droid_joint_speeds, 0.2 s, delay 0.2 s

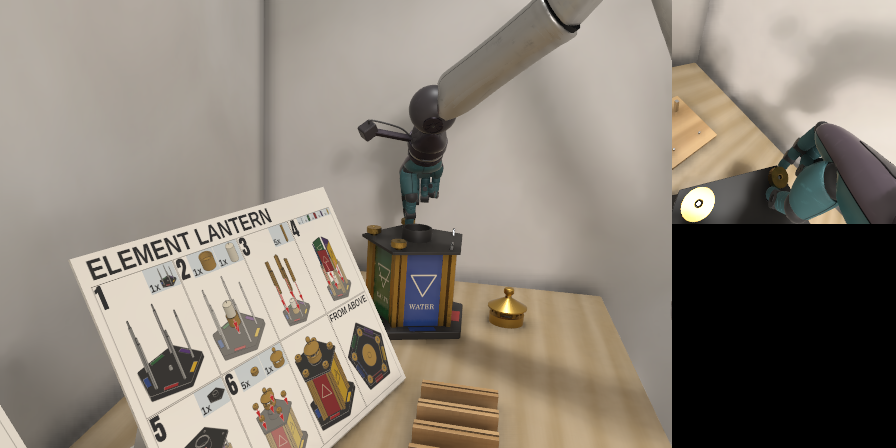R joints 19 35 -8 93 -44 37 85, 533 -308 965, -1 0 -100, 21 -98 0, 14, tips 17 26 124, 15 65 126, 7 44 70, -10 42 62, -21 40 56. Torso joints 683. Base. Camera 432 821 1255, 20 -94 -26, -98 -21 3

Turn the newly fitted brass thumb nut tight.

[0.00, 0.00, 0.00, 0.00, 0.00, 0.00, 0.00, 0.93, -0.039, 0.028, -0.002, 0.041, -0.028, -0.002, 0.000, 0.000, 0.000, 0.000, 0.000, 0.000, 0.000, 0.000, 0.000, 0.000, 0.000, 0.000, 0.00]
